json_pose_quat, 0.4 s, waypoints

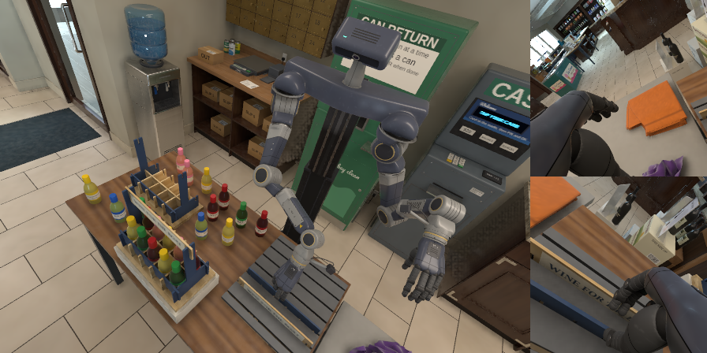R 532 117 85, 0 0 -100, 99 -17 0, 23, tips 15 27 125, 23 65 125, 6 66 125, -10 41 66, -21 39 60. L 424 411 347, 24 1 -97, -97 -4 -24, 96, tips 15 12 123, 21 -106 124, 4 -106 125, -13 -107 122, -28 -104 102. Base. Camera 983 122 1013, -69 -27 -67, -48 86 15
{"right": {"position": [0.532, 0.117, 0.085], "rotation": [0.000, 0.764, 0.645, -0.001], "gripper": 0.023, "thumb": [0.015, 0.027, 0.125], "index": [0.023, 0.065, 0.125], "middle": [0.006, 0.066, 0.125], "ring": [-0.010, 0.041, 0.066], "little": [-0.021, 0.039, 0.060]}, "left": {"position": [0.424, 0.411, 0.347], "rotation": [0.087, -0.715, 0.688, -0.085], "gripper": 0.096, "thumb": [0.015, 0.012, 0.123], "index": [0.021, -0.106, 0.124], "middle": [0.004, -0.106, 0.125], "ring": [-0.013, -0.107, 0.122], "little": [-0.028, -0.104, 0.102]}, "base": [0.000, 0.000, 0.000]}

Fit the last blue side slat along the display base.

{"right": {"position": [0.531, 0.118, 0.032], "rotation": [0.001, 0.767, 0.642, 0.003], "thumb": [0.015, 0.028, 0.125], "middle": [0.006, 0.065, 0.125], "ring": [-0.010, 0.040, 0.065], "little": [-0.022, 0.039, 0.059]}, "left": {"rotation": [0.088, -0.715, 0.688, -0.084]}}
